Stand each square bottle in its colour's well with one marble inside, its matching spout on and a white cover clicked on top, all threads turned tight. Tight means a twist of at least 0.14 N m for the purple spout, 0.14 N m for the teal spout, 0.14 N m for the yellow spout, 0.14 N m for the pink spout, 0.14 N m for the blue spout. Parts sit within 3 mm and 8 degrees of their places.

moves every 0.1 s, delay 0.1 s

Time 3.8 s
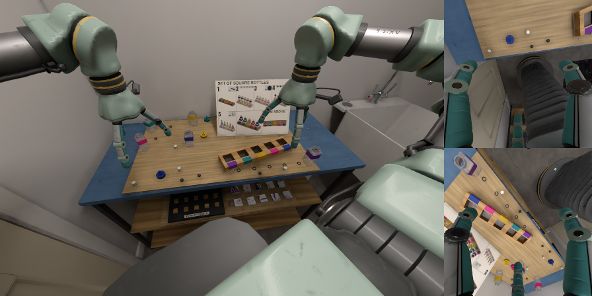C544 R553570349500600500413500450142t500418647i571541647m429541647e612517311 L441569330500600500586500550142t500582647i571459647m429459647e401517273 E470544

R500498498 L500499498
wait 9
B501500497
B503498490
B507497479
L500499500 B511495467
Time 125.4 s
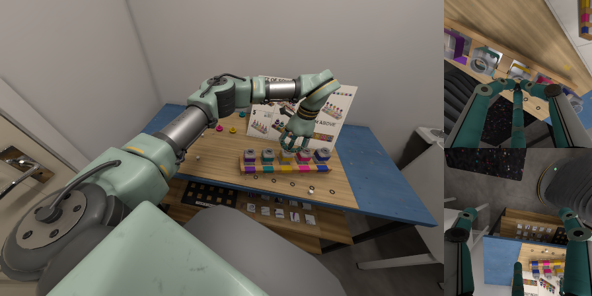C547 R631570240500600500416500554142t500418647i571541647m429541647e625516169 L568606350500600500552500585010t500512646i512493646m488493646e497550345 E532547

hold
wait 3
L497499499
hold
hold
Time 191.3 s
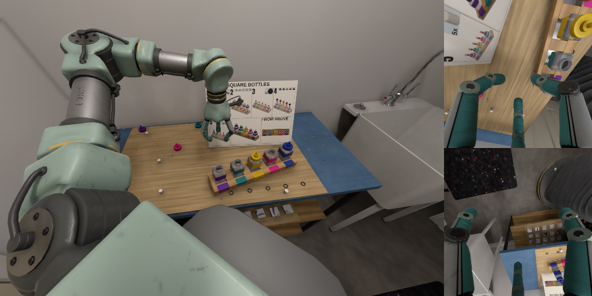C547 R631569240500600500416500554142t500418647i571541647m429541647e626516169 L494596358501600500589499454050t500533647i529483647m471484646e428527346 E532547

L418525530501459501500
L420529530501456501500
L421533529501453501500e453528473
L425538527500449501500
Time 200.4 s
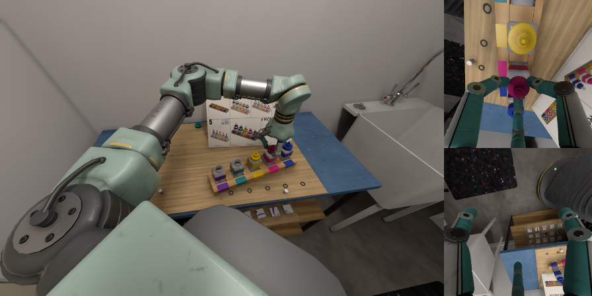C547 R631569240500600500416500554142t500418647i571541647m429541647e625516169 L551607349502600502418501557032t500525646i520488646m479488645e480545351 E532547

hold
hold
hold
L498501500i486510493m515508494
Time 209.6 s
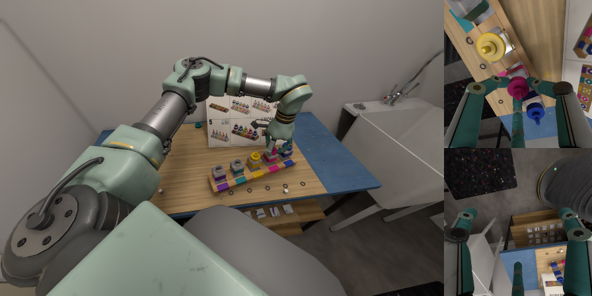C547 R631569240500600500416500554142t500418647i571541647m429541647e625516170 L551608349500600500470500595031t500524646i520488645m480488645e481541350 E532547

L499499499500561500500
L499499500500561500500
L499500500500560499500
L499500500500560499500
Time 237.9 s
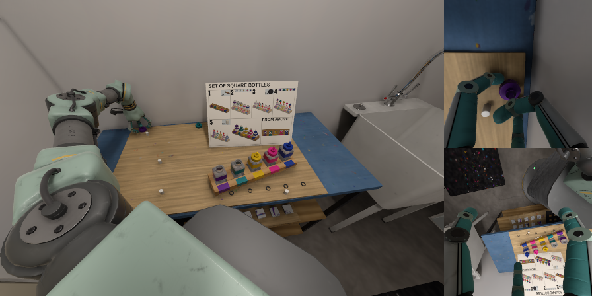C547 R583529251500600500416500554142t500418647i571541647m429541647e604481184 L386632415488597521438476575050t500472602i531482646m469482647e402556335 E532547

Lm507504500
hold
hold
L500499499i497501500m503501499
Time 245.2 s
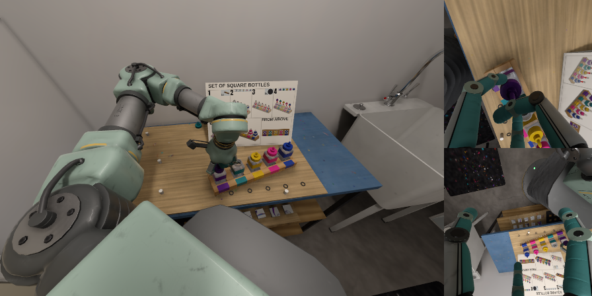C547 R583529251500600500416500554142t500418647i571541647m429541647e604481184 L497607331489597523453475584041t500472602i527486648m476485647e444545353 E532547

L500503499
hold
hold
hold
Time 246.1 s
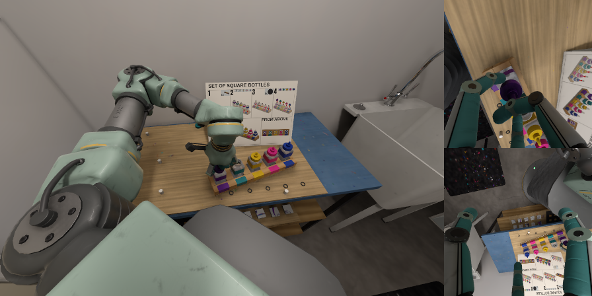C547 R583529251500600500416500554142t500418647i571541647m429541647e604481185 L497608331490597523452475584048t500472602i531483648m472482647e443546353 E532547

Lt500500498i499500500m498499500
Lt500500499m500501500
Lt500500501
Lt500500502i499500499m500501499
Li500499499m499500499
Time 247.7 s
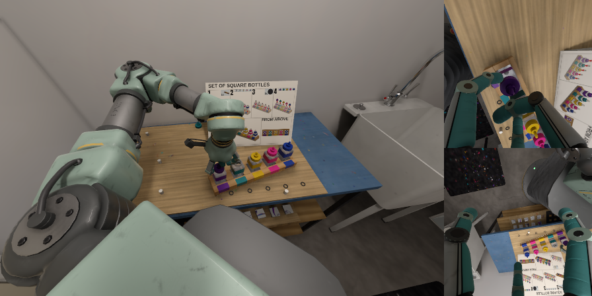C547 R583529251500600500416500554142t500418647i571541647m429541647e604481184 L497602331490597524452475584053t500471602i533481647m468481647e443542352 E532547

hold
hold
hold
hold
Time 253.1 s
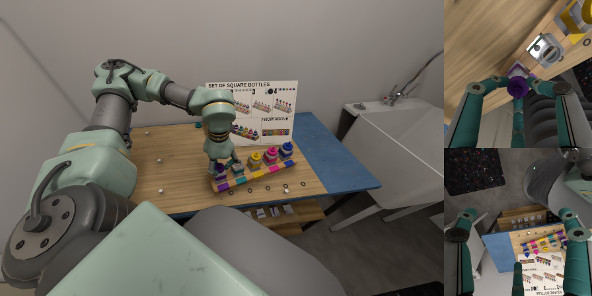C547 R583529251500600500416500554142t500418647i571541647m429541647e604481184 L498608328499600500600501496031t500524646i521488646m480489645e433542350 E532547

L499500499500561500500t500485494i482513490m519509491
L500500499500562500500
L500500499500562500500t500484493i481514489m520510490
L500499499500561500500t500483493i480514489
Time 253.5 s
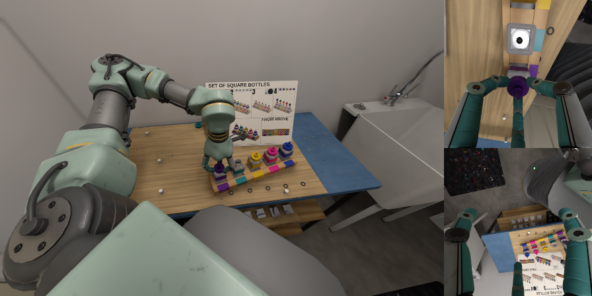C547 R583529251500600500416500554142t500418647i571541647m429541647e604481185 L498608328500600500571500430031t500524646i521488646m480488645e433538350 E532547

L500499500500561500500t500481492i477516487m522512488
L499500499500561500500t500480491i476516486m523513487
L500499499500561500500t500481491i477516486
L499500499499558500500
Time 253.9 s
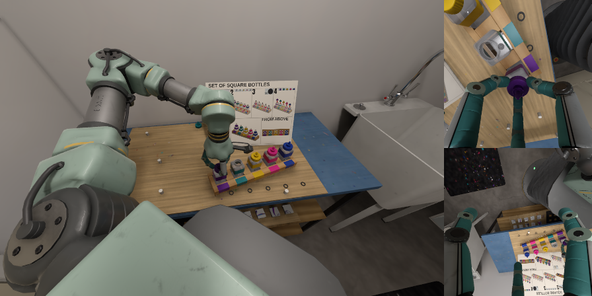C547 R583529251500600500416500554142t500418647i571541647m429541647e604481184 L498608328500600500514500401031t500524646i521488646m480489645e433535349 E532547

L500499499499543500500i478515487m522512488
hold
L500499499500511500500
hold
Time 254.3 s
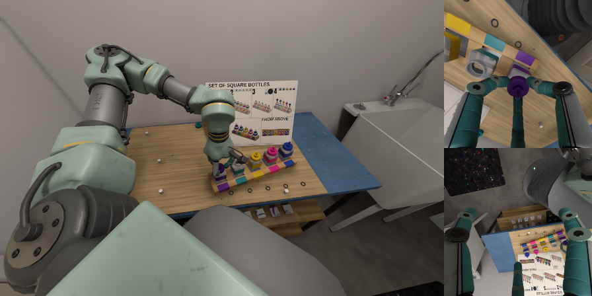C547 R583529251500600500416500554142t500418647i571541647m429541647e604481184 L498608328500600500478500402031t500524646i521488646m480488645e433534349 E532547

Lt500482492m521512489
hold
Lt500486494i483512491m516509492
Lt500495498i494504498m506503498
Lt500501500i501500500m499500500
Lt500502500i502499500m498499500
Lt500503500i503499500m498498500
Li502499500
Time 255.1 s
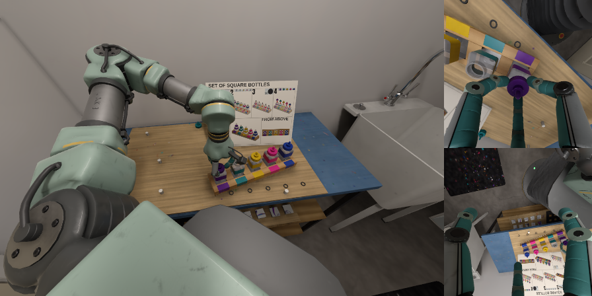C547 R583529251500600500416500554142t500418647i571541647m429541647e604481184 L498608328500600500476500403037t500527646i524487646m477487646e434534349 E532547

Lm499499500
hold
L499498499500496500500t500501500i501499500m498499500
L499499499500477500500
L500499499500455500500t500501501m498499501
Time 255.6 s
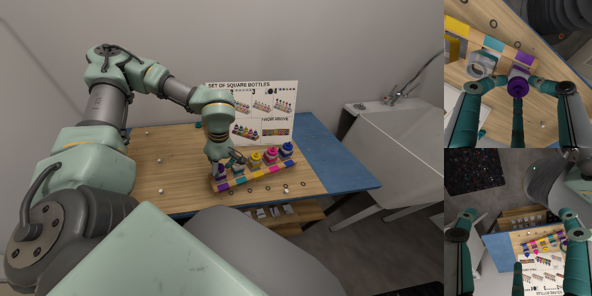C547 R583529251500600500416500554142t500418647i571541647m429541647e604481184 L498608328500600500478500402040t500528646i525486646m476486646e434534349 E532547

L500499499501436500500
L500499499501427500500t500501500
L500498499501424500500
L499499499500423500500
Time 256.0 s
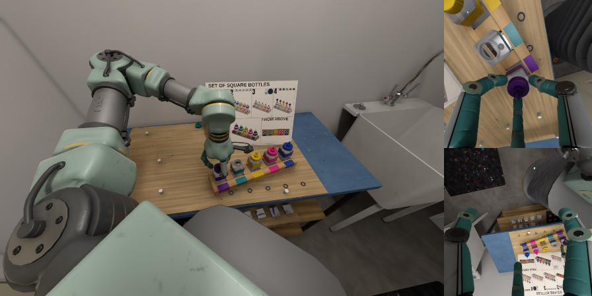C547 R583529251500600500416500554142t500418647i571541647m429541647e604481184 L499608328500600500540500409042t500529647i525486646m475485647e433537350 E532547

L499499499500422500500i501499500
L499499499500422500500
L500498499501423500500e499512502
L500498499501423500500
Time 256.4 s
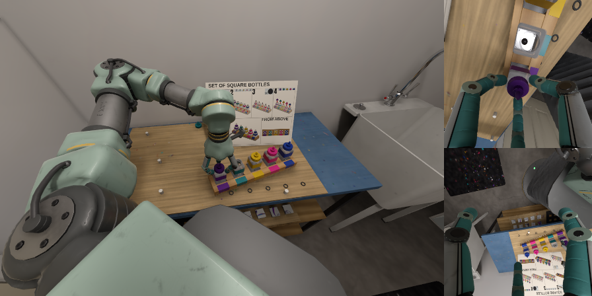C547 R583529251500600500416500554142t500418647i571541647m429541647e604481184 L498608328500600500595500468043t500530646i526485646m475485647e432542350 E532547

L500498499501423500500
L500499499500422500500
L499499499500422500500
L499499499500422500500
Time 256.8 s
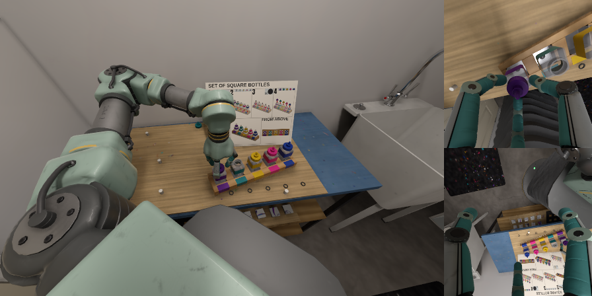C547 R583529251500600500416500554142t500418647i571541647m429541647e604481184 L499608328500600500582500557044t500530646i526485646m475485647e432547350 E532547

L499499499500423500500
L499499499500423500500e501513501
L500499499500423500500
L500498499500423501500
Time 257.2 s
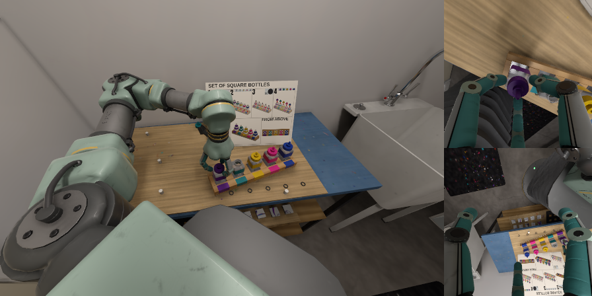C547 R583529251500600500416500554142t500418647i571541647m429541647e604481184 L498608328500600500525500597044t500530646i526485646m475485647e432551351 E532547

L500498499500423500500
L500498499500423500500
L500499499501422500500
L499499499500426501500
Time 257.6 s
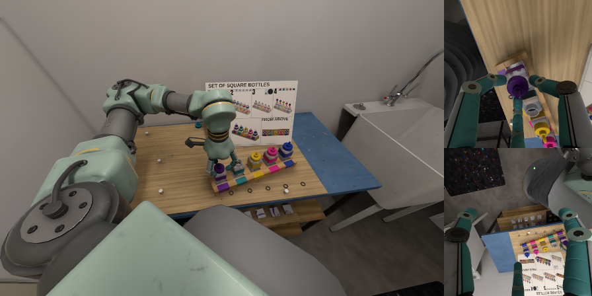C547 R583529251500600500416500554142t500418647i571541647m429541647e604481184 L499608328500600500437500578044t500530646i526485646m475485647e433557351 E532547

L499499499500445501500
L500499499500468500500
L500499499
hold
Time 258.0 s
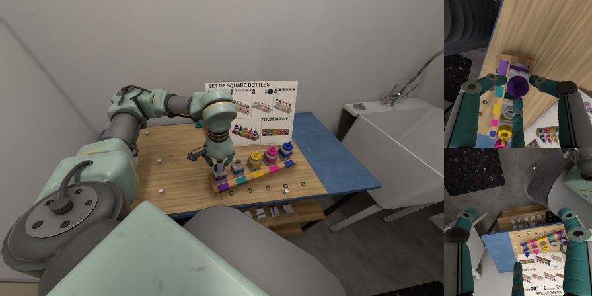C547 R583529251500600500416500554142t500418647i571541647m429541647e604481184 L498608328500600500409500541044t500530646i526485646m475485647e433560350 E532547

hold
hold
Lt500497501i497502501m504503500
Lt500496501
L499499499500501500500t500495500i496502500m505503500
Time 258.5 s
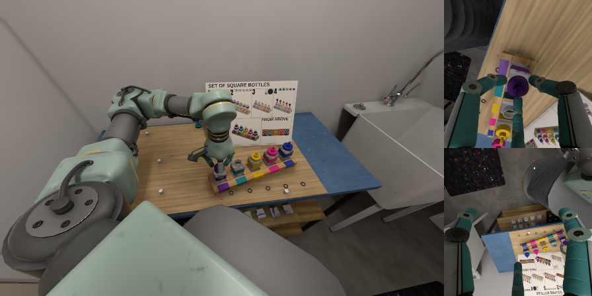C547 R583529251500600500416500554142t500418647i571541647m429541647e604481184 L499608328500600500408500540041t500528647i525485647m476486647e433560350 E532547

L499499499500502500500t500498499i498501499m502501499
L499499499500503500500t500493498i492505497m508505497
L500499499500504500500t500489496i487508494m514508494
L500499499500509500500t500486494i483510492m518510491
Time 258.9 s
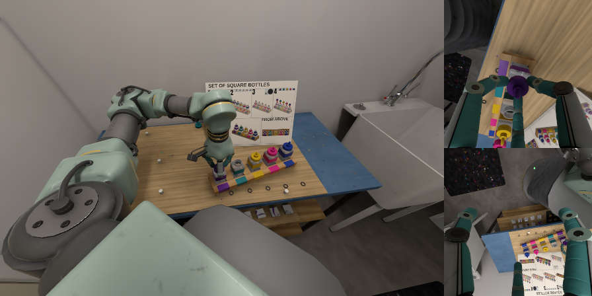C547 R583529251500600500416500554142t500418647i571541647m429541647e604481184 L498608328500600500409500542033t500525646i522487646m479488646e433560350 E532547

L500499499500523500500m516509492
L500500499500539500500t500488495i486509494m515509493
L499500499500552500500t500489496m514508493
L499500499500558500500i487509494
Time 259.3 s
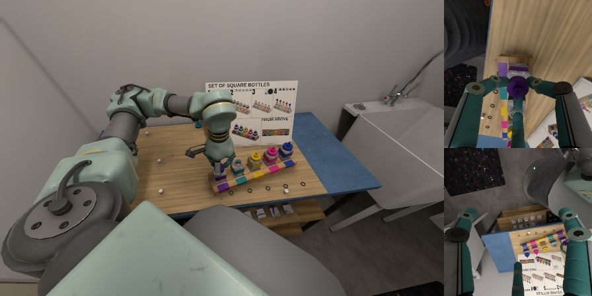C547 R583529251500600500416500554142t500418647i571541647m429541647e604481184 L499608328500600500427500569032t500524646i521487646m480489646e433558351 E532547

L499500499500560500500
L499500499500560500500m514508494
L499499499500560500500
L499499499500560500500
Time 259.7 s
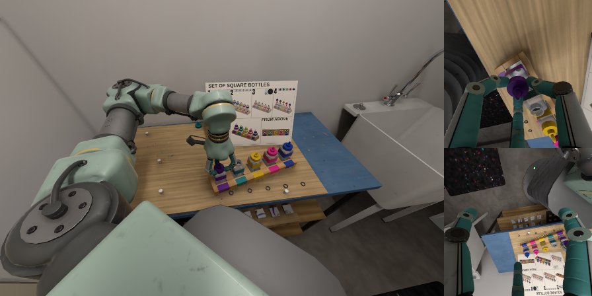C547 R583529251500600500416500554142t500418647i571541647m429541647e604481184 L498608328500600500475500597032t500524646i521487646m480489646e433555351 E532547

L499500499500561500500
L499500499500561500500t500490496i488509495m514507494
L499500499500561500500
L500500499500561500500t500489495i488509494
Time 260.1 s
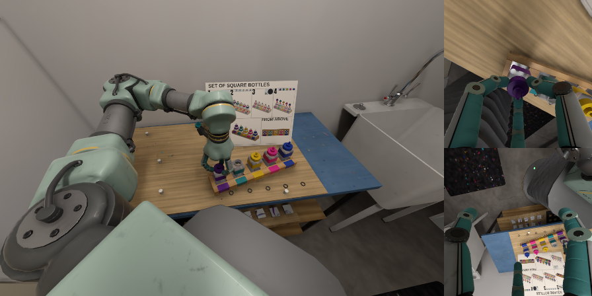C547 R583529251500600500416500554142t500418647i571541647m429541647e604481185 L498608328500600500546500589032t500524646i521487646m480488646e432550351 E532547

L499499499500561500500t500490496i489508495m513507494
L500500500500560500500t500488496i487509494m515508493
L499499500500560500500t500489496
L499500500500560500500i488509494m514508494
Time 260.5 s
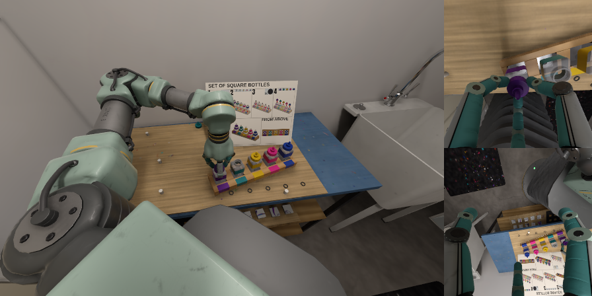C547 R583529251500600500416500554142t500418647i571541647m429541647e604481185 L498609328500600500586500551032t500524646i521487646m480488646e432548351 E532547

L500500499500561500500t500488495i486510493m515509493
L500500499500561500500t500490496i489508495m513507494
L500499499500561500500t500489495i487509494m515508493
L499499499499561500500t500487495i486510493m517509492
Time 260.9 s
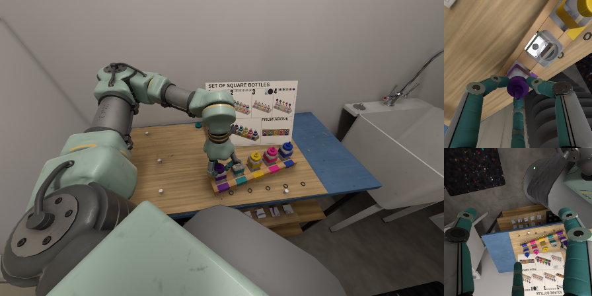C547 R583529251500600500416500554142t500418647i571541647m429541647e604481185 L498609328499600500598501480032t500524646i521487646m480489646e433543350 E532547

L500499500499561500500t500486494i484511492m518510491
L500500500500561500500t500490496i489509495m513507494
L500500499500561499500
L500499499500561499500
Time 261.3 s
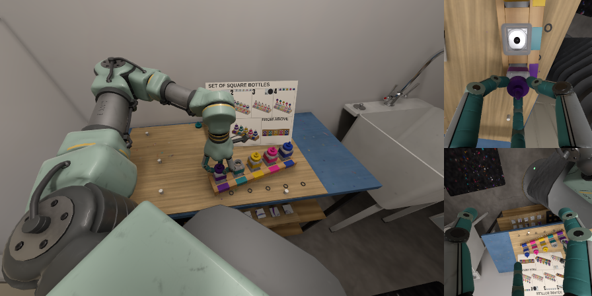C547 R583529251500600500416500554142t500418647i571541647m429541647e604481185 L498609328499600500566501425032t500524646i521488646m480489646e433540350 E532547

L500499499500560499500t500488495i487510493m515509492
L500500499500560500500t500486494i484511492m517510491
L500500499500560500500t500489496i488509494m513508494
L500499499500551500500
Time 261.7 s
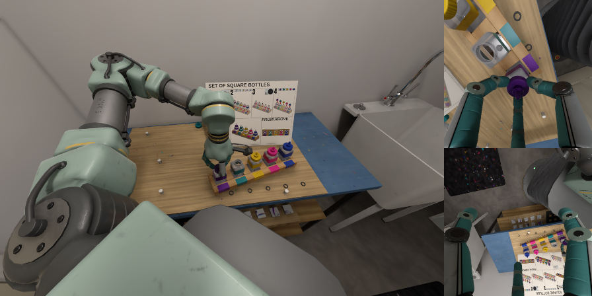C547 R583529251500600500416500554142t500418647i571541647m429541647e604481184 L499609328500600500516500401031t500524646i521488646m480489646e433538350 E532547

L500499499500534500500t500488495i487509493m515508493
Lt500486494i485510492m517509492
Lt500489496i488509495m514507494
Lm514508494
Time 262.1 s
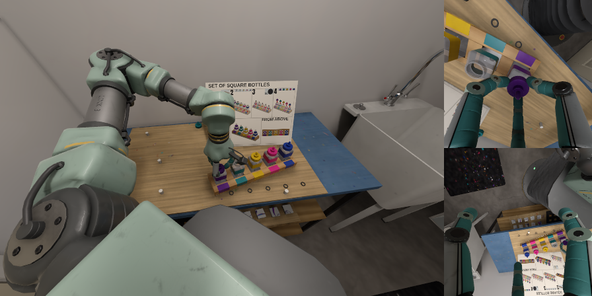C547 R583529251500600500416500554142t500418647i571541647m429541647e604481184 L499609328500600500478500402031t500524646i521488646m480489646e434536350 E532547

hold
Lt500487495i486510493m516509493
Lt500493498i493505497m508505497
Lt500500499i499500500m501500500
Lt500502500i501499500m499499500
Lt500503500i503499500m498499500
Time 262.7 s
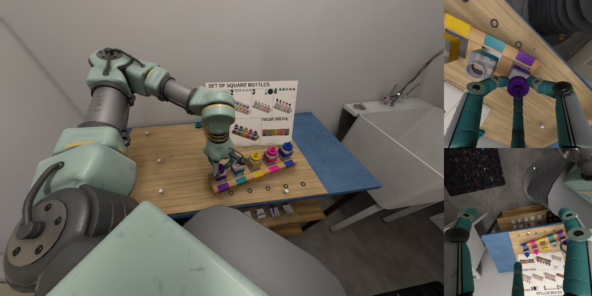C547 R583529251500600500416500554142t500418647i571541647m429541647e604481184 L499609328500600500478500402034t500526646i522487646m479488646e434536350 E532547

Lt500503500i503499500m498498500
hold
hold
Lm498499500
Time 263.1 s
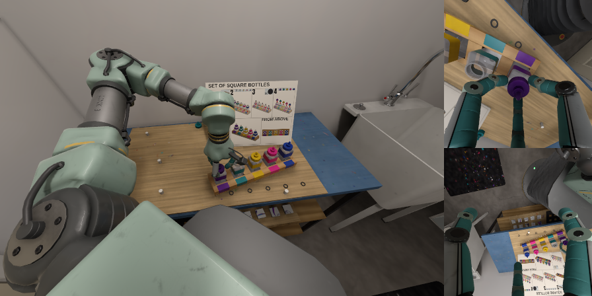C547 R583529251500600500416500554142t500418647i571541647m429541647e604481184 L499609328500600500478500402040t500529646i525486646m476486646e433536350 E532547

L499498499500488500500i501499500
L499498499500466500500t500501500
L499499499500445500500
L499499499500432500500
L499499499500426500500
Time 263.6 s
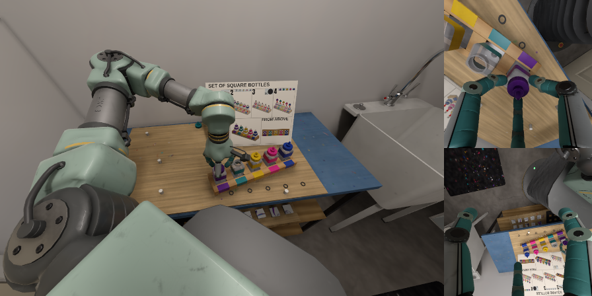C547 R583529251500600500416500554142t500418647i571541647m429541647e604481184 L498609328500600500504500400042t500530646i525485647m475486647e433537350 E532547

L499499499500424500500
L500498499500424500500
L500498499501424500500
L500498499501424500500
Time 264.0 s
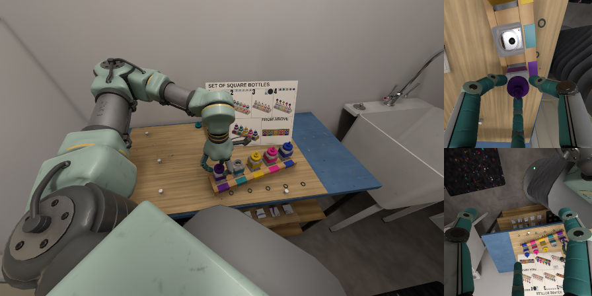C547 R583529251500600500416500554142t500418647i571541647m429541647e604481184 L498609328500600500574500433043t500530646i525485647m475486647e432542350 E532547

L500499499501423500500
L500499499500423500500m499500500e500512501
L499499499500423500500
L499498499500423500500
